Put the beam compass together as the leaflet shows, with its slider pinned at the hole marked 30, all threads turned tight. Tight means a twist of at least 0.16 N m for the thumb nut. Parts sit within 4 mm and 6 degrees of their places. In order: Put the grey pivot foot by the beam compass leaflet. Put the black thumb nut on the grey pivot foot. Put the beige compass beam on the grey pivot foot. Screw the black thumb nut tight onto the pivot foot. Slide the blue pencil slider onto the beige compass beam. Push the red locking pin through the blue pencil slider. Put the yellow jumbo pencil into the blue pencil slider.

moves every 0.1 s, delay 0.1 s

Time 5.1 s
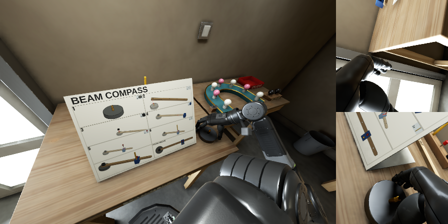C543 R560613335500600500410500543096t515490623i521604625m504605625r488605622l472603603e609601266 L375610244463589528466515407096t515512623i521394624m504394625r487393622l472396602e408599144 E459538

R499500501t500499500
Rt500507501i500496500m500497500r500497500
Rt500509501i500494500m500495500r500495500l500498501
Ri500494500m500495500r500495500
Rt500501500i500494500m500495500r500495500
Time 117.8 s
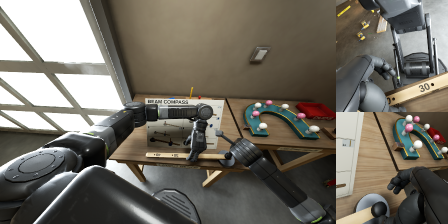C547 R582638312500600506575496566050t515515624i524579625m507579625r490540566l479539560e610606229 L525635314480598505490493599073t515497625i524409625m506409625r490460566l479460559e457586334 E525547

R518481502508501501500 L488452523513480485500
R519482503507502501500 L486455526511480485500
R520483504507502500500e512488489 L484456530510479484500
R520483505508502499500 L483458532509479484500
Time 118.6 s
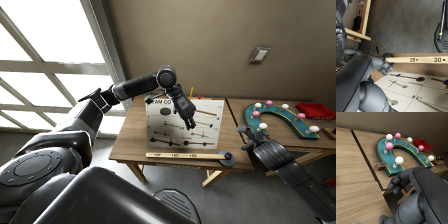C547 R596625316499596527578484560050t515515624i524579625m507579625r490540566l478539560e617599221 L514600339511594531431485571088t515505624i524402625m506402625r490460566l479461559e420573334 E525547

R501498500 L477464536505479484500
L477466535504480484500
L480472530503484486500
L485480521502489489500
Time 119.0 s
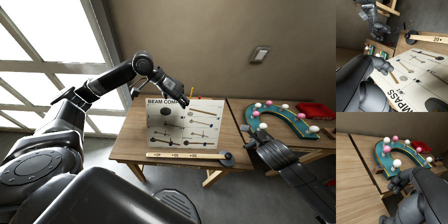C547 R597624316500596528579483559050t515514624i524579625m507579625r490540566l478539560e618599221 L506585354521589541412499547088t515505624i524402625m506402625r490460566l479461559e406569327 E525547

L491488512502493493500
L497495505
hold
hold
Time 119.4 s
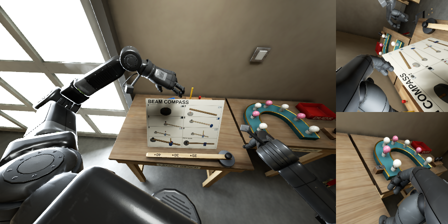C547 R597624316500596528579483559050t515514624i524579625m507579625r490540566l478539560e618599221 L503581360525586545408506539088t515505624i524402625m506402625r490460566l479461559e403568325 E525547

hold
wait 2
L500499498
hold
hold
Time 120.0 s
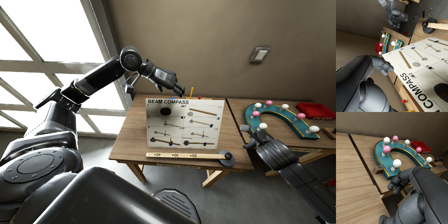C547 R597624316500596528579483559050t515514624i524579625m507579625r490540566l478539560e618599221 L503581359525586545408506539088t515505624i524402625m506402625r490460566l479461559e403568325 E525547

hold
B502501496
B506504483
B513507466
B520511449
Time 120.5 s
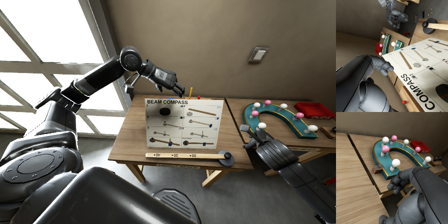C546 R597624317500596529579483559050t515514624i524579625m507579625r490540566l478539560e617599221 L503581360525586545408506539088t515505624i524402625m506402625r490460566l479461559e404568329 E525547

B525513438
B527514433
B526514434
B524513439
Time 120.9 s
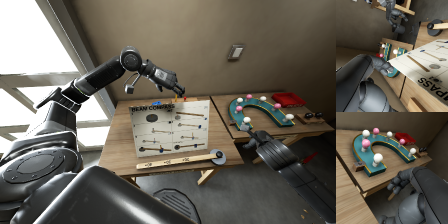C547 R597624316500596528579483559050t515515624i524579625m507579625r490540566l478539560e617599219 L503581359525586545408506539088t515505624i524402625m506402625r490460566l479461559e405568329 E525547

B519510450
B513507466
B506503485
hold
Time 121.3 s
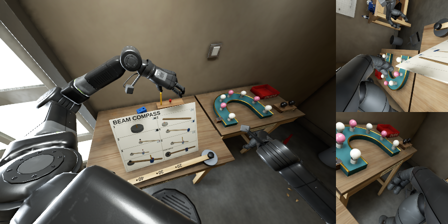C547 R597624316500596528579483559050t515515624i524579625m507579625r490540566l478539560e617599219 L503581359525586544408506539088t515505624i524402625m506402625r490460566l479461559e403568324 E525547

L500498497
hold
hold
hold
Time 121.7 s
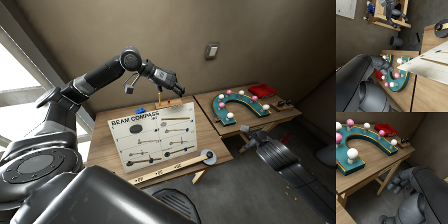C547 R597624317500596529579483559050t515514624i524579625m507579625r490540566l478539560e618599222 L503581359525586545408506539088t515505624i524402625m506402625r490460566l479461559e403568326 E525547

hold
hold
hold
L496505505498497500500
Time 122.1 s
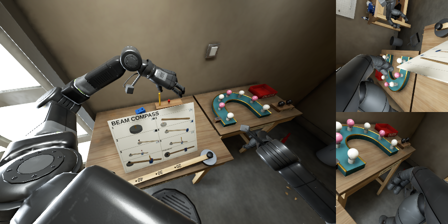C547 R597624316500596528579483559050t515514624i524579625m507579625r490540566l478539560e617599221 L503581359525586545408506539088t515505624i524402625m506402625r490460566l479461559e403568325 E525547

L491513513495493499500
L483523523492488499500
L478530530490485499500
L474535534489482500500
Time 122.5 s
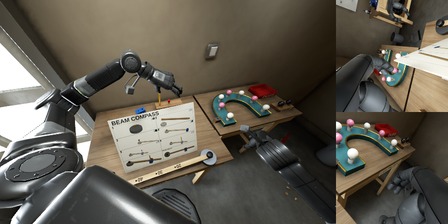C547 R597624316500596528579483559050t515514624i524579625m507579625r490540566l478539560e617599221 L498588366520589540404509528088t515505624i524402625m506402625r490460566l479461559e400570323 E525547

L472536534489481501500
L470536532489480502500
L469536530490480503500
L467535527491481503500
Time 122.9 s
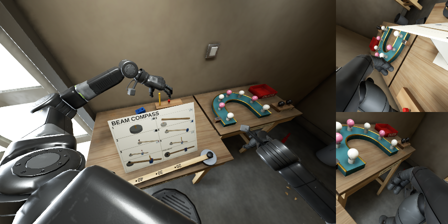C547 R597624316500596528579483559050t515514624i524579625m507579625r490540566l478539560e618599221 L486604380510595529401510500088t515505624i524402625m506402625r490460566l479461559e398572320 E525547

L465535526492482502500
L462535523492482501500
L460535521492482501500
L459534518492482500500
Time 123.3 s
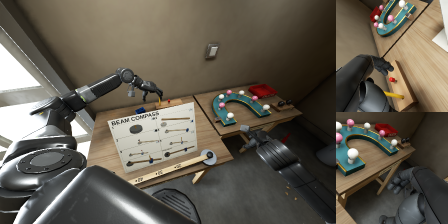C547 R597624316500596528579483559050t515514624i524579625m507579625r490540566l478539560e618599221 L471619390501598518404506473088t515505624i524402625m506402625r490460566l479461559e397574318 E525547

L458534516492483500500e495501495
L457534513492484499500
L460531511493485498500
L469526506494487499500
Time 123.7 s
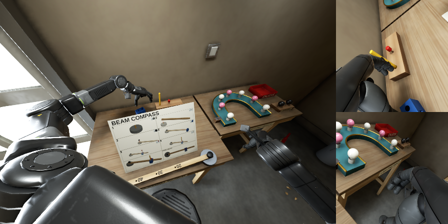C547 R597624316500596528579483559050t515514624i524579625m507579625r490540566l478539560e618599221 L454633396499600506413502451088t515505624i524402625m506402625r490460566l479461559e395575316 E525547

L481519503495490499500
L492510500497494500500
hold
hold
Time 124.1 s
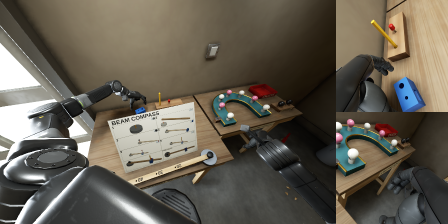C547 R597624316500596528579483559050t515514624i524579625m507579625r490540566l478539560e618599221 L447640397500600499420500440088t515505624i524402625m506402625r490460566l479461559e396577316 E525547

hold
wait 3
L501498500
hold
hold
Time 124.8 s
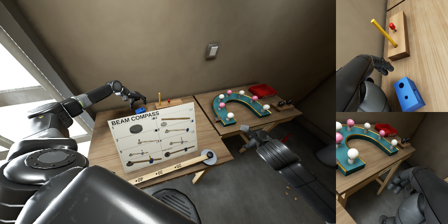C547 R597624316500596528579483559050t515514624i524579625m507579625r490540566l478539560e618599221 L447640398500600500420500441088t515505624i524402625m506402625r490460566l479461559e396577316 E525547

hold
L501505498
L502512498
L502518498501501500500
L501519499
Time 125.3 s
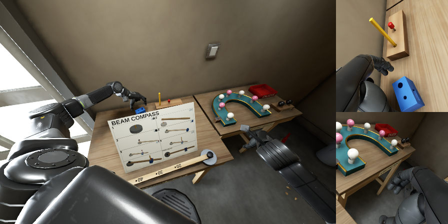C547 R597624316500596528579483559050t515514624i524579625m507579625r490540566l478539560e618599221 L448643398500600500419500441088t515505624i524402625m506402625r490460566l479461559e397579316 E525547

L501518499
L501516499t500497500i500503500m500503500
L501514499t500497501i500502501m500502500
L501512499t500486502i500507501m500507500r500500498l500499499
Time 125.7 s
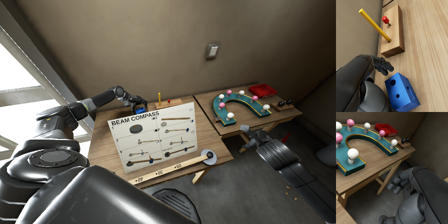C547 R597624316500596528579483559050t515514624i524579625m507579625r490540566l478539560e618599221 L448651397500600500419500441085t515503624i523404625m506403625r490460566l479461559e399582316 E525547

L500506499t500497500i500503500m500503500r500500501l500500501
Lt500491500i500505500m500505500r500500499l500500499
Lt500507498i500498499m500499500r500500501l500500501
Lt500502500i500500499m500502500
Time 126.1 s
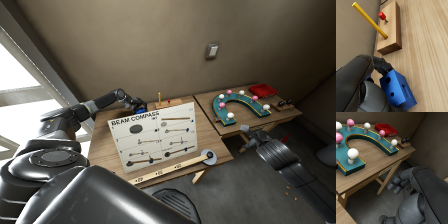C547 R597624316500596528579483559050t515514624i524579625m507579625r490540566l478539560e618599221 L448654397500600501419500441072t515495625i523408626m506408625r490460565l479461559e399583316 E525547

Lt500491500i500506500m500508499r500499499l500500499
Lt500497500i500504500m500505500r500500501l501500500
Li500506500m500505500
Lt500506499i500504500m500499500r500500501l500500501
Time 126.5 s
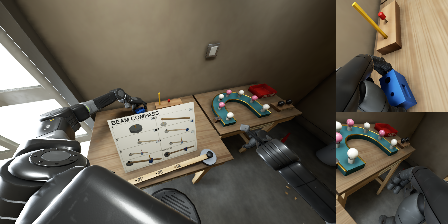C547 R597624316500596528579483559050t515514624i524579625m507579625r490540566l478539560e618599221 L448654397500600501419500441066t515493625i523412626m506413625r490460566l479461559e399583316 E525547

Li500505500
Li500505500
Li500505500
Li500505500
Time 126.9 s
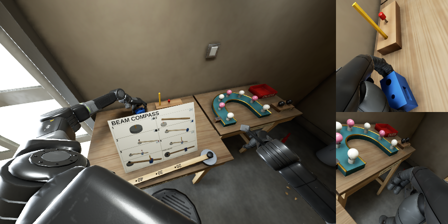C547 R597624316500596528579483559050t515514624i524579625m507579625r490540566l478539560e618599221 L448654397500600501419500441068t515498624i523417625m506412625r490460566l478461560e399583316 E525547

Lt500498500i500501500
Lt501485500i500505499m500507499r500500498l501500499
Lt502472499i499511499m500512499r500500497l501500497
L501497499t502466497i499516498m500515498
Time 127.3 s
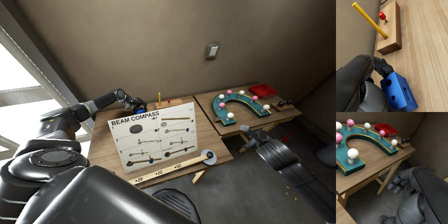C547 R597624316500596528579483559050t515514624i524579625m507579625r490540566l478539560e618599221 L448654397500600501419500441062t515494624i524418625m506417624r490460565l479461559e399583316 E525547

L501490499t502470496i498519497r500500497l501500497
L501483499t502469495i498522496m500514497r500500497l501500497
L500477499
L501476499r500500497l500500498
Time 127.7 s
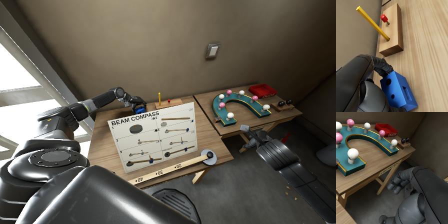C547 R597624316500596528579483559050t515514624i524579625m507579625r490540566l478539560e618599221 L448649397500600501419500441060t515493625i524419625m506418625r490460561l479461555e398581316 E525547

L501484499t502468495i498521497l500500498
hold
L501498499r500499497l500499498
hold
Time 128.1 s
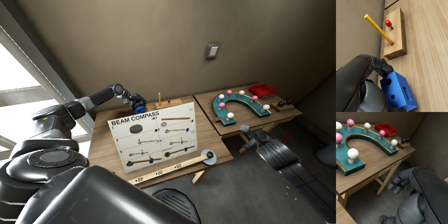C547 R597624316500596528579483559050t515514624i524579625m507579625r490540566l478539560e618599221 L448645397500600501419500441060t514493625i524419625m506418625r490460559l479460553e397579316 E525547

hold
R508496498500500499500t500505500i500495500m500495500
R517491498499499499500 Lt503468495r499499499l500499499
R529485498498499497500t500505500i500495500
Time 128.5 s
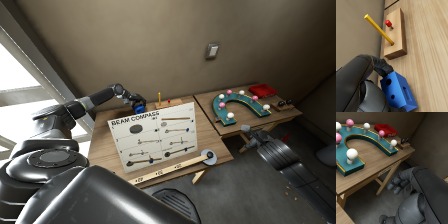C547 R600622316501596528578482559043t515518624i524576625m507576625r490540566l478539560e619598220 L448645397500600501419500441060t514493625i524419625m506418625r490459557l479459552e397579316 E525547

R538480498497499496500t500501500i500499500m499500500
R544477497496499496500t501508498i499496499m499496499r500500499l500500499 Lr500498499l500499500
R547476497496499496500t500501500i500498500m500498500r500500501l501500500
R547476498496498495500t500505500i500497500m500497500r499500500e513475490
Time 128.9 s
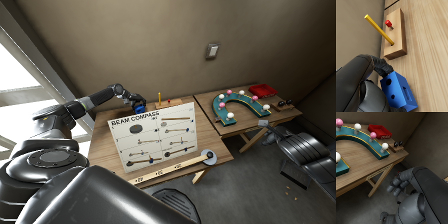C547 R617614315506597523576481562034t515523623i523572625m506572624r490540566l479539559e624589216 L448645397500600501419500441060t515493624i524419625m506418625r490457556l478458551e397580316 E525547

R546476498497498495500t501512498i499493499m500494499r500500498l500501498
R546476498498498495500t500499500i500501500m500500501r500499500l500501500
R541479498498498496500i500502501m500502501r500500501l500500501
R532483498498498497500i501504501l500500501
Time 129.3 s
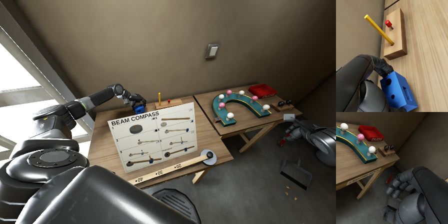C547 R635605315511598519573479565031t515525624i523571625m506571625r490540566l479540559e628581213 L448645397500600501419500441060t515493624i524419625m506418625r490457556l478458551e397580316 E525547

R521489498499499498500
R511494499
hold
hold
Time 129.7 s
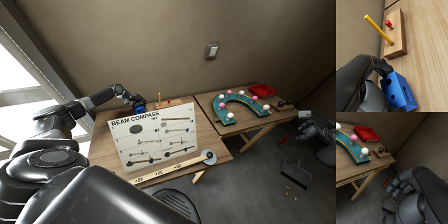C547 R641602315513597518572478566036t515522624i524572626m506573626r490540566l478540559e628579213 L448645397500600501419500441060t515493624i524419625m506418625r490457556l478458551e397580316 E525547

hold
hold
hold
R500499498
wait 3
E492500
E469500
E436500
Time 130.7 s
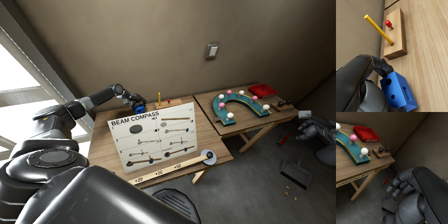C547 R640603317513597518571478567036t515522624i524572626m506573626r490540566l478540559e629579215 L445645397500600501420500440060t515493624i524419625m506418625r490457556l478458551e395580314 E524547

E404500
E384500
Lt504468495 E383500
R501499499 E400500
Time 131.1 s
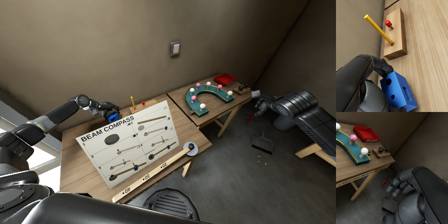C547 R598603364505597522541478589036t515522624i524572626m506573626r490540566l478540559e625579265 L387645365500600501448500414060t515493624i524419625m506418625r490457556l478458551e372580270 E502547

E433500
hold
hold
hold
